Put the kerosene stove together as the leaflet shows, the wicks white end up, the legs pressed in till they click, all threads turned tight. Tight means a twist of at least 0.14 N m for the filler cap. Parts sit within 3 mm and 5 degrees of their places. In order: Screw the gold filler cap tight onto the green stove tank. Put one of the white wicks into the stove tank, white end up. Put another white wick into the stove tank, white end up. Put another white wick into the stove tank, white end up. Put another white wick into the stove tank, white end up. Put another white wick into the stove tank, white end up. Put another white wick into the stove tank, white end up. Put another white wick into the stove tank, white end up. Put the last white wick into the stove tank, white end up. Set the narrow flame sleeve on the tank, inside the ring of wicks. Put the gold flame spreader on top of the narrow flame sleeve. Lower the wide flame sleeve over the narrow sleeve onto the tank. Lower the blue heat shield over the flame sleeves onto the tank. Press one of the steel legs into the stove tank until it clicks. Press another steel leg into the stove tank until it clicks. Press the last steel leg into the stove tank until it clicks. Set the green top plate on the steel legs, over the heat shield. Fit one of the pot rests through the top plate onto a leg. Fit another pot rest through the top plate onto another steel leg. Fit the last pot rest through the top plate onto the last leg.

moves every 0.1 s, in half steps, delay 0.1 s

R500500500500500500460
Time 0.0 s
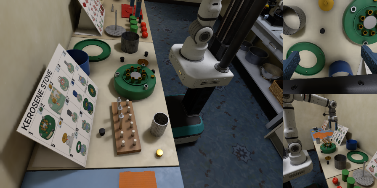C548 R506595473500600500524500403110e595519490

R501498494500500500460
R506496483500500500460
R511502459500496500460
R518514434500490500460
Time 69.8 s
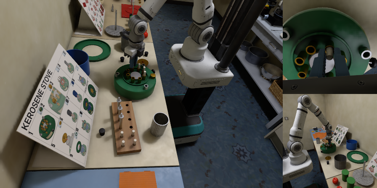C548 R510654440501600500559500581022e566529471

hold
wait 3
R500488500
R500474500
R500464500
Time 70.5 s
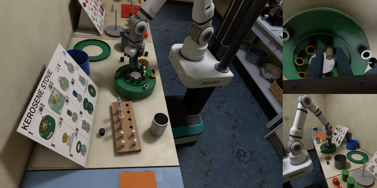C548 R510653440501600500559500581022e567528472

R499462496500500500504
R501458478
R502458451500504500500
R504470415500514500500
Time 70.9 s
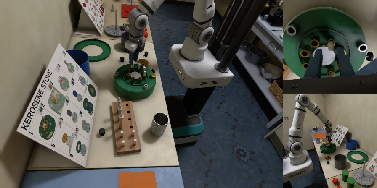C548 R510646438501600500559500581026e571526473

R504486384500524498500
R508502367500530498500
R509510363500534500500
R509512363498534500500
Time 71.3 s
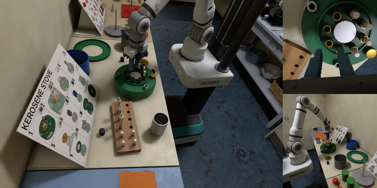C548 R512642413501600501572499569026e568531460

R507514362498534500500
R507514362498534500500
R509514363498534500500
R509514363498532500500
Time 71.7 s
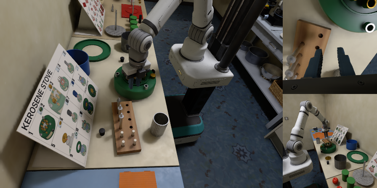C548 R513644389501600501585499552026e564538448

R506518364500532500500
R507522373500532500500
R506530387498528502500
R504538413498518502500
